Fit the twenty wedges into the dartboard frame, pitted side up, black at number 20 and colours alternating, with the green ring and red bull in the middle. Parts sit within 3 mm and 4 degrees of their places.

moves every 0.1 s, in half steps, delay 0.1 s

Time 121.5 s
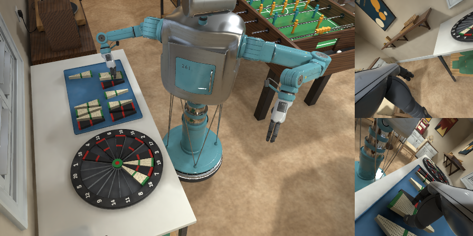C548 R414772585500600500537500407017t515524624i516569625m507544566e469713619 L609717436500600500532500595096t515512623i521394624m504394625e669686507

R541472391498492499500
R547492373498492499500
R549498370498492499500m500502499
R550500368498492499500
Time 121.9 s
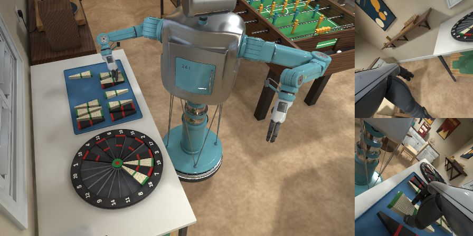C548 R421764564500600501541501409016t515524624i516568625m507544563e469714618 L609717436500600500532500595096t515512623i521394624m504394625e669686507

R551500366498492499500
R551500366498492499500
R548500367497492500500
R548500367499490502500e436546428
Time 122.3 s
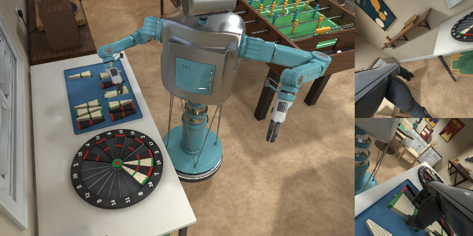C548 R432764537500600501546500411017t515524624i516568625m507545563e461721611 L609717436500600500532500595096t515512623i521394624m504394625e669686507

R548500367500490500500e434548411
R550500368498492499500
R550500368498492499500
R548500367497492500500e455538375
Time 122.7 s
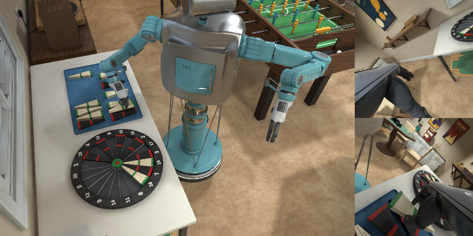C548 R442764509500600501552501415017t515524624i516568625m507545563e447730594 L609717435500600500532500595096t515512623i521394624m504394625e669686507

R547500368499492502500e472538365
R548500367500492500500e489532360
R548500367498492499500e503524358
R548500367497492500500e516514360
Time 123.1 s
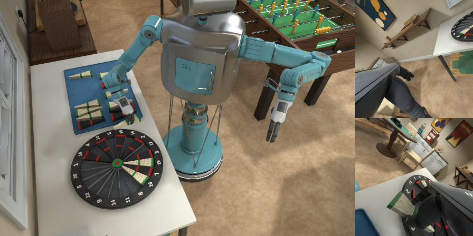C548 R452764481500600501557501418017t515524624i516568625m507545563e440738566 L609717436500600500532500595096t515512623i521394624m504394625e669686507

R549502370497490500500e524506366
R545508382497492500500e529496383
R535516402499494502500e529494407
R521526441
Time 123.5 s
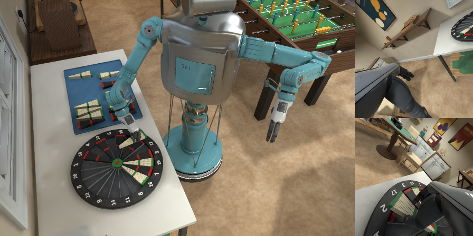C548 R462765454500600500562500421017t515524624i516568625m507545563e444739539 L609717435500600500532500595096t515512623i521394624m504394625e669686507

R509530474
R502522494
hold
hold
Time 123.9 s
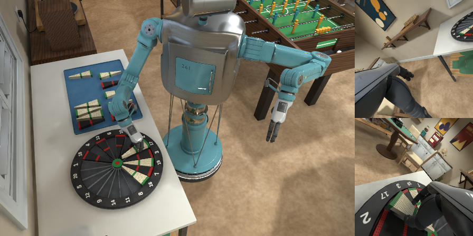C548 R465769447500600500563500422017t515524624i516568625m507545563e447739532 L609717436500600500532500595096t515512623i521394624m504394625e669686507

hold
hold
hold
R500502497505500494500
R501506496511502488500
